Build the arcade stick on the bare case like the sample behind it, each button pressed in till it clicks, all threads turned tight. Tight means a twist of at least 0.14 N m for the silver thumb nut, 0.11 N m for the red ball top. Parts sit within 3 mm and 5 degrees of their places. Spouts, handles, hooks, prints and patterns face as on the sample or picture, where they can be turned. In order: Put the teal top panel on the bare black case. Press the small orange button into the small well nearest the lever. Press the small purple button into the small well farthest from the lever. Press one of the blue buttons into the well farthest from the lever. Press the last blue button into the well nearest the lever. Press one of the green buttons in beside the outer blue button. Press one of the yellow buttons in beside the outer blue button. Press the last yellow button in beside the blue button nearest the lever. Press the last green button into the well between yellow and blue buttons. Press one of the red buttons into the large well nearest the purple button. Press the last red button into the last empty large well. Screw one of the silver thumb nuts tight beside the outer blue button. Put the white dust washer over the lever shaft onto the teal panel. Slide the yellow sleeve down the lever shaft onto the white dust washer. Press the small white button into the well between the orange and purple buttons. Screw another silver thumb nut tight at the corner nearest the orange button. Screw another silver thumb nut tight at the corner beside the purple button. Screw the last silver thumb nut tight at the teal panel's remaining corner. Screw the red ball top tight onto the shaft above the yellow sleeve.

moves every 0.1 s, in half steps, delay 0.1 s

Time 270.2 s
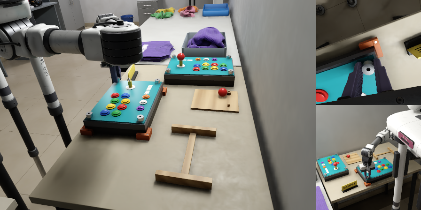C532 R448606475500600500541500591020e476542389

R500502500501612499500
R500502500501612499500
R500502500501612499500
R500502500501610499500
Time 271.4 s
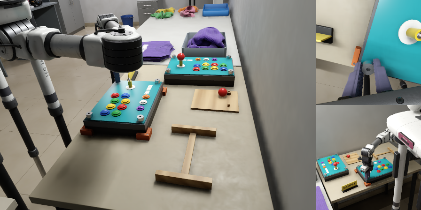C532 R448606475500600500522500402019e476547389

R500502500499610499500
R499502499500612500500e499514499
R499502499501608499500
R500502500500574500500
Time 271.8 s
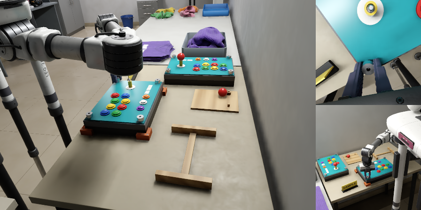C532 R448606475500600500442500418019e476549389

R500502500500530500500
hold
hold
R499502499500500500510
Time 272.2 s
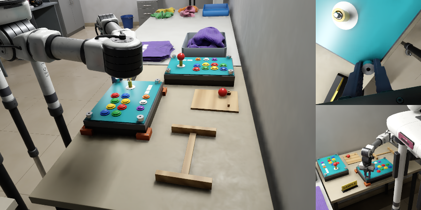C532 R448606475500600500419500442019e476550389

R499502499500500500509
hold
hold
R500500500
hold
